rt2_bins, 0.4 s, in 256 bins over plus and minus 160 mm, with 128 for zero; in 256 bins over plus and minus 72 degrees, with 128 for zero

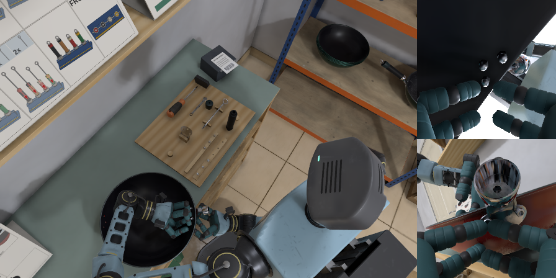R 262 193 62, 53 79 32, 84 -44 -32, 0, tips 19 -6 109, 19 9 109, -19 2 109, -19 -8 119. L 252 196 91, -71 -65 -27, 18 -54 82, 11, tips 19 14 109, 19 -14 109, -19 -14 109, -19 14 109. Base. Camera 105 348 1090, 32 -34 -88, -60 -80 9

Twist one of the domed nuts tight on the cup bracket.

0 128 128 128 128 128 128 255 128 128 128 128 128 128 128 128 128 128 128 128 136 119 133 189 178 182 230 128 128 128 128 128 128 128 128 128 128 128 128 128 128 128
